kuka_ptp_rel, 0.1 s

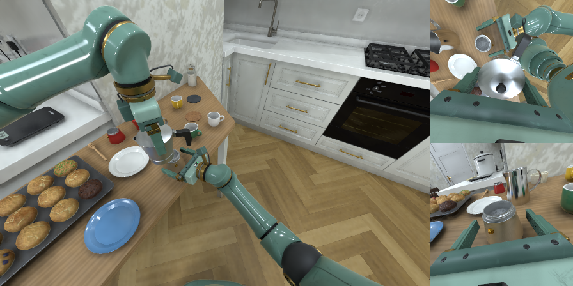R joints 28 -6 -39 71 -111 31 -79, 511 175 40, 43 89 -15, 90 -43 1, 102. L joints 95 40 -72 113 -135 134 145, 426 167 246, 1 0 -100, -85 -52 -1, 87. Torso joints 342. Base. Camera 145 4 529, 69 3 -73, 5 -100 0

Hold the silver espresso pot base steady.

R: PTP_REL {A1 0.18, A2 -0.38, A3 0.04, A4 -0.72, A5 0.52, A6 -0.13, A7 -0.72}
L: GRIP(76.9)
